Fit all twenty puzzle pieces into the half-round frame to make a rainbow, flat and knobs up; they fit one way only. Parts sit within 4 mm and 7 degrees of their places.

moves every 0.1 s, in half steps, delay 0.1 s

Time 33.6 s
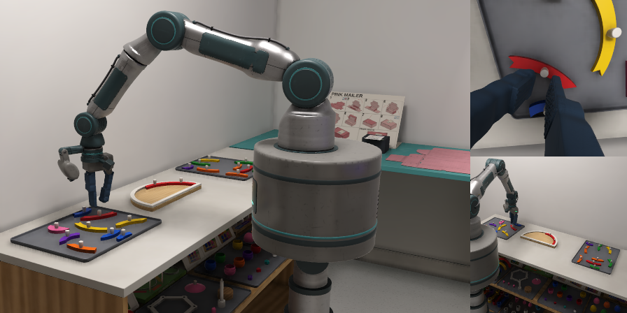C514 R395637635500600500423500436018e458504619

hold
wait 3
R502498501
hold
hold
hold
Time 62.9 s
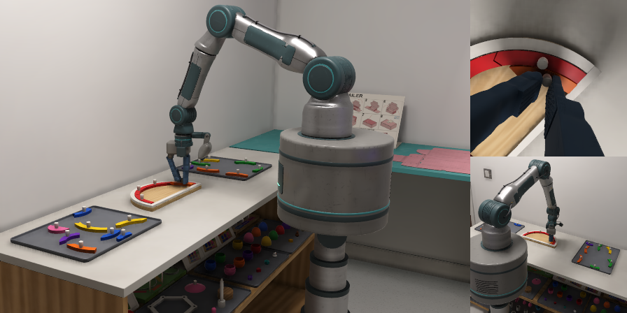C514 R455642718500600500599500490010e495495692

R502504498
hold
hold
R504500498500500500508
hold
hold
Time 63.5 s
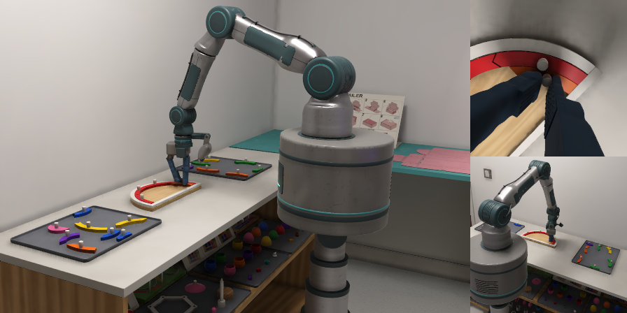C514 R455642718500600500599500490010e495496692

hold
R502494498
R504486498
R504468500
R504446504
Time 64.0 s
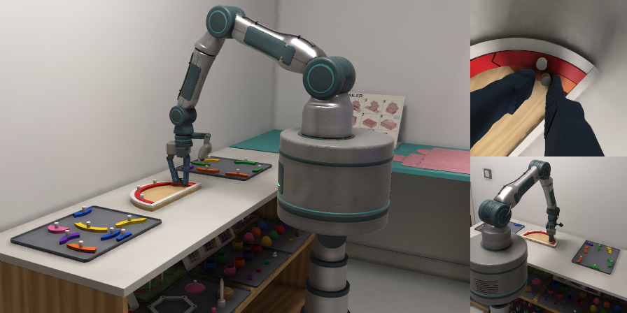C514 R455641718500600500599500490018e496494691

R509438527
R519448564
R528466600500498500500
R534484619
R538494625
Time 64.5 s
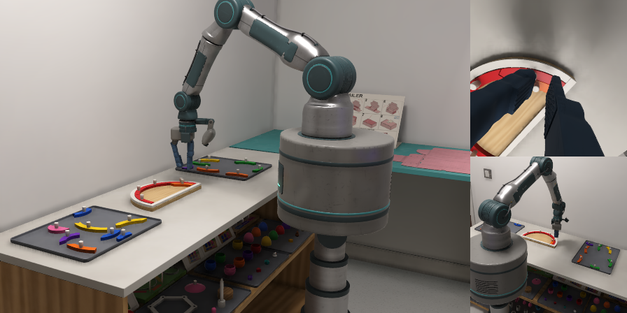C514 R460629734500600500600500491018e505490699

R538496625
R538498625502498500500
R538498625
R537500619502498500500
R533504612
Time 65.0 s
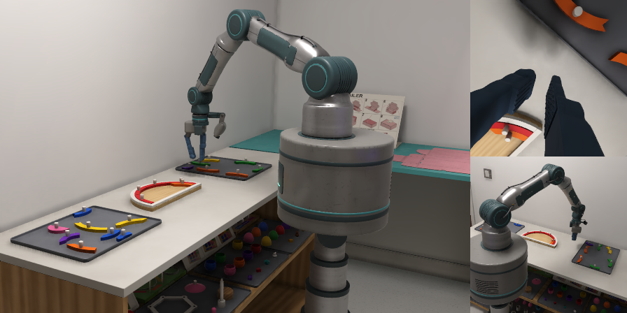C514 R469629768500600499600500492018e514501715

R529514590
R523526558
R512530525
R504526500502498502500
R501516490
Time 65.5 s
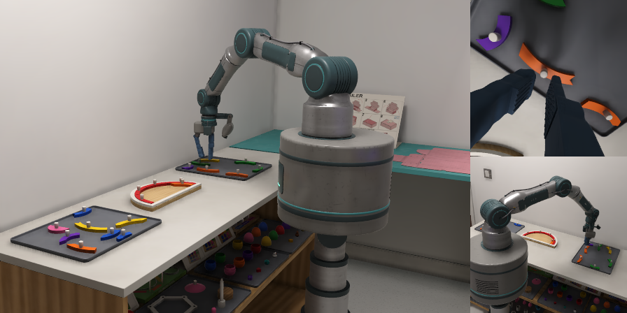C514 R475636785500600499600500493018e517514722

hold
hold
hold
R501500510
R501504520
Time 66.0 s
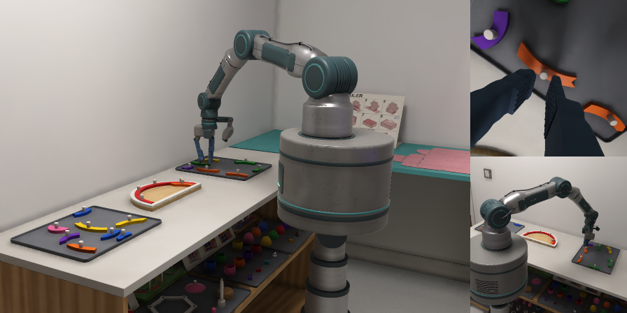C514 R475637784500600500600500493018e517515722

R501516518
R501524508500502500500
R502526498
R502522496
R502516498
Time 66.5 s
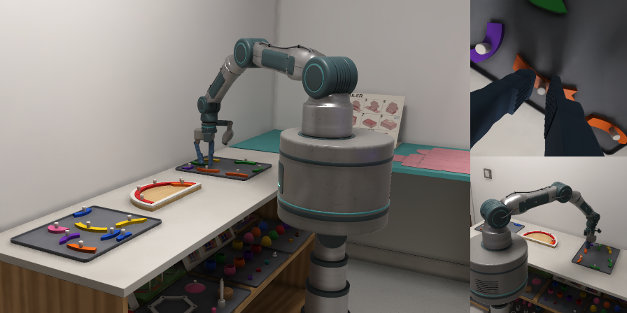C514 R475643787500600500600500492018e517522724

R502512498
hold
hold
hold
R502500498500500500491
hold
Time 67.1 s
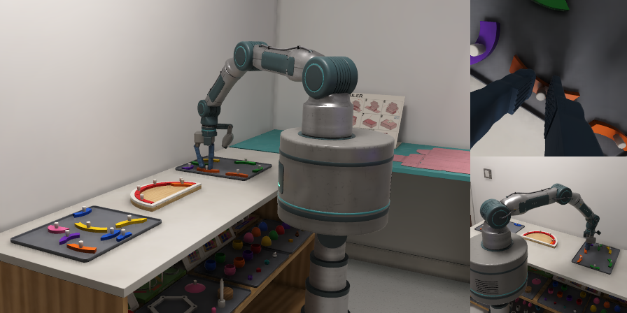C514 R474645788500600500600500492018e517524724

hold
hold
hold
hold
R502494496500500500497
R502482496
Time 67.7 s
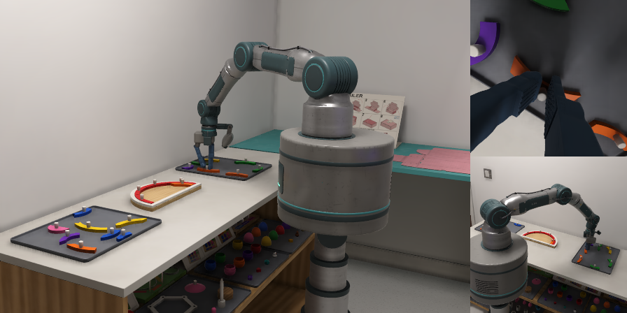C514 R474645788500600500600500492010e517524724

R502466498
R502452498
R502452498
R502466498
R502480498
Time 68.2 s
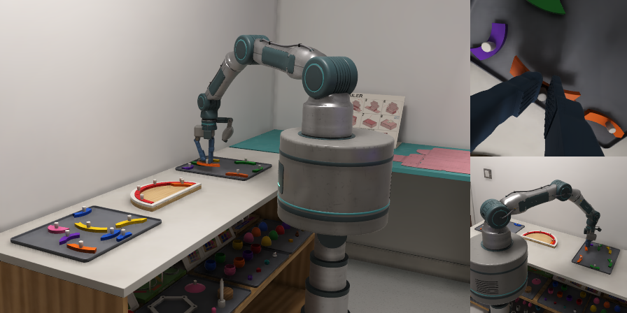C514 R475636787500600500600500492010e518516723

R502490498
hold
hold
R500484494500502500500
R495470486500508500500
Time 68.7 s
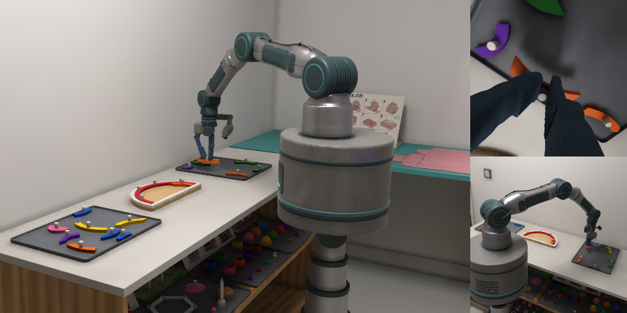C514 R474634787500600500600500492010e518515722

R483462465502526500500
R472464441500546500500
R458472418500562500500
R449482404500574500500
R447490394499582498500
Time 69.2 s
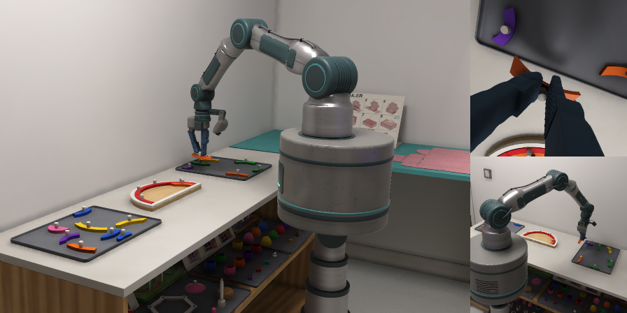C514 R466627771500600500587500450010e512502714

R446494390499586498500
R444496389500588500500
R443496390500588500500
R443496389500588500500
R443496390499588502500
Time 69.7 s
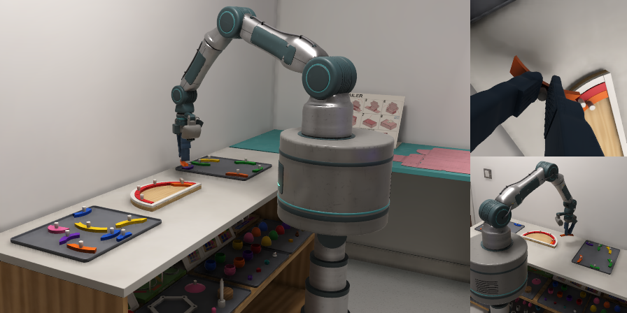C514 R450627742501600501525500403010e501494699

R444496390500586502500
R446498393498584500500
R450502401498578500500
R457508413500568500500
R471518438500550500500
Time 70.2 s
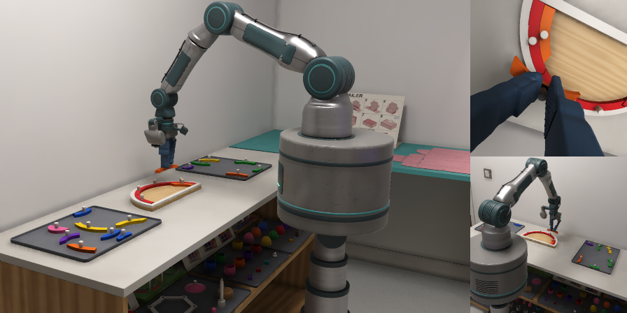C514 R435628714501600500451501413010e492493685

R483530462498532501500
R494536483
R498536494499504503500
R500530497
R502520499
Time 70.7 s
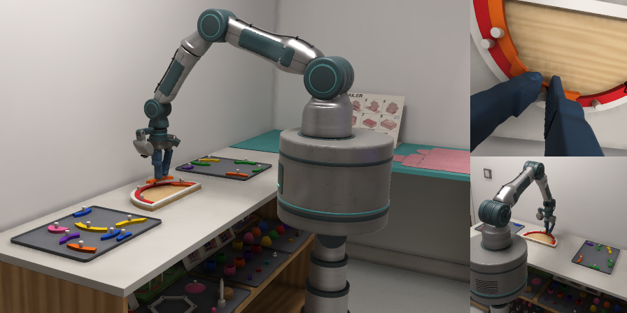C514 R433637711500600500442500418010e488500683

R503510498500500500500
hold
R502496499
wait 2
R500498500
R500500503
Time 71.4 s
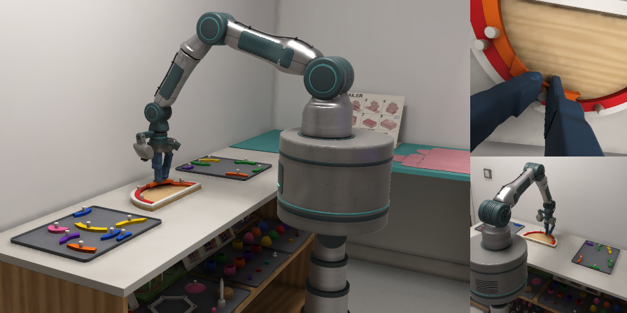C514 R433638711500600500442500419010e488501683

R501504502
R503508500
R502510499
R501508502501502502500
R501504502
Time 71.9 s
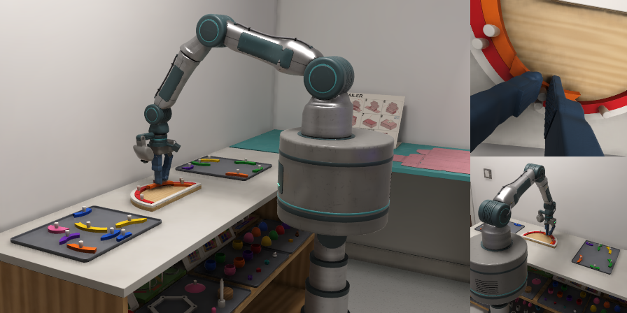C514 R433641712500600500442500419010e487503684

R501502502500502500500
R500504500
R500504497
hold
hold
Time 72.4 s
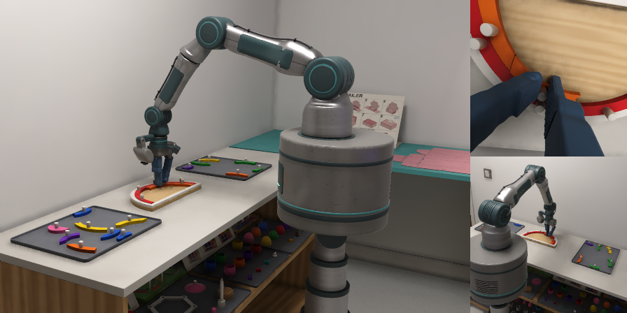C514 R433642712500600499441499419010e487504685

R500500497502500499508
hold
hold
R503500498
R503496498
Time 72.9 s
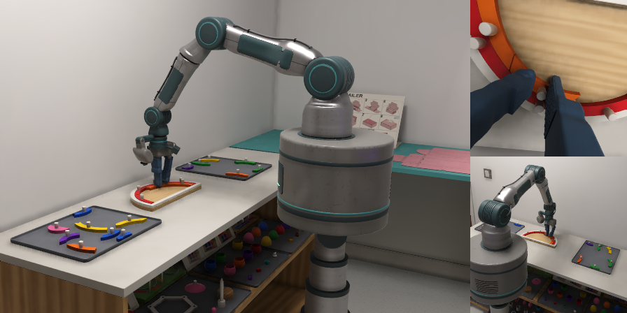C514 R433642712500600500441500419018e487505684

R502488496
R502470496
R503448498
R519440513500510500500
R547444537500528500500
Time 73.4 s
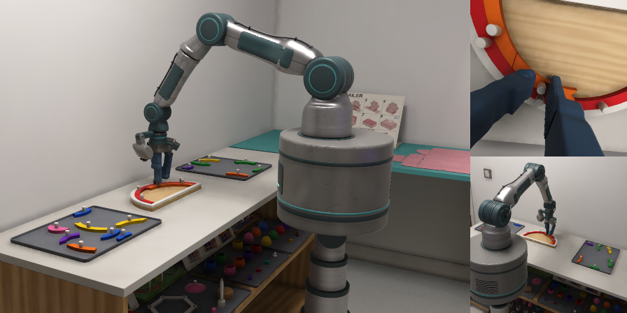C514 R433635712500600500440500420018e490497684

R574460559500544500500
R592480574500554500500
R598494579500558500500
R598496580500560500500
R600496579501560498500
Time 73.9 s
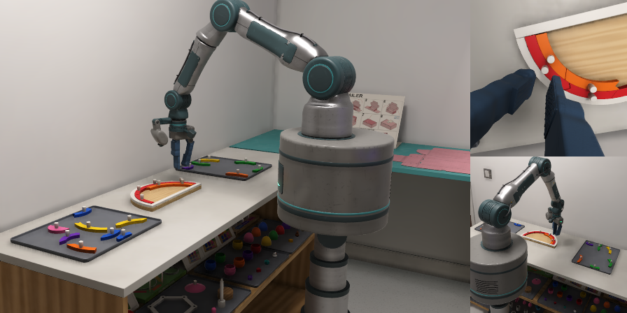C514 R457629732499600499409499458018e502489696

R600496579501558498500
R600498580501558498500
R599498581500560498500
R598498579502558498500
R598500577502556500500
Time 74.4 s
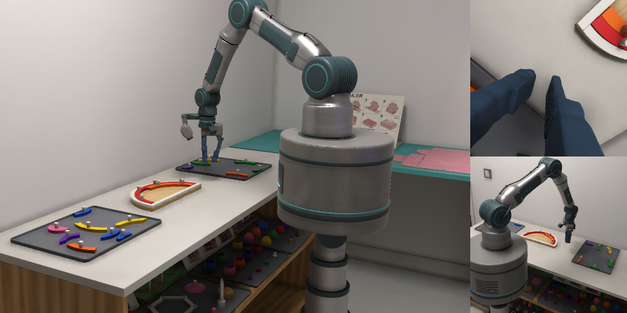C514 R480629752500600499400500506018e518488710

R593502574502554500500
R587506571502550498500
R570514561501538497500
R550526546502526499500
R531530531502514499500
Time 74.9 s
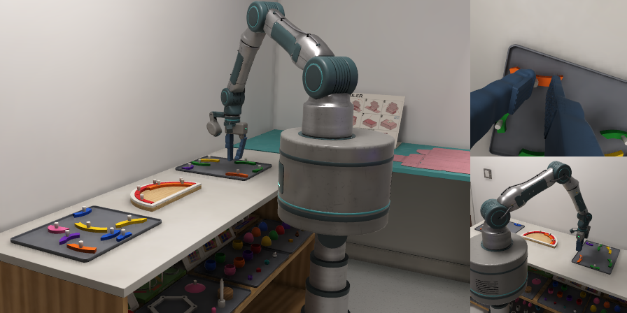C514 R502632770500600500412500547018e530492721

R517524518
R509514507
R503504501
hold
hold
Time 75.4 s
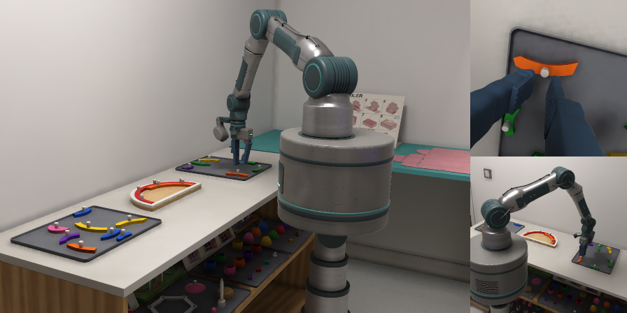C514 R505637774500600500414500551018e531496723

R495498487
R490502476
R491512477
R496524486
R499528494
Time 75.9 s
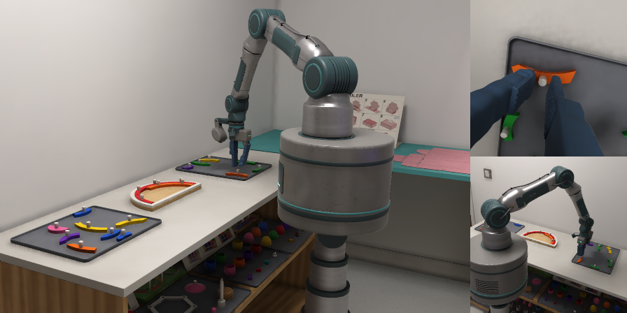C514 R503639771500600500414500551018e529497723

R501526497
R501518497
R502512496
hold
R502498499
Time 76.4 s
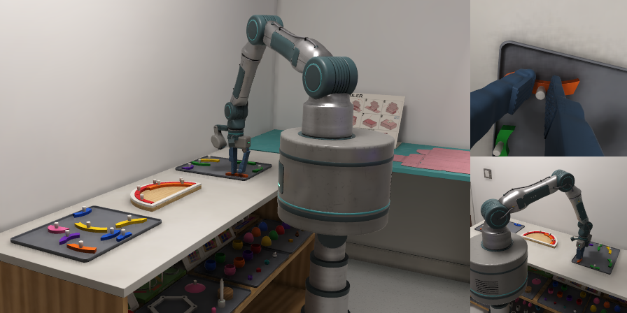C514 R503645770500600500414500550018e528501724

R502498499500500500491
hold
hold
hold
hold
R502488499500500500497
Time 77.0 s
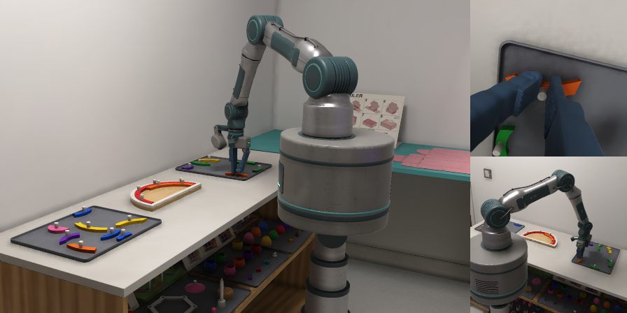C514 R503645770500600500414500550011e528501724

R502474499
R502458499
R501452497
R501460497
R501472497
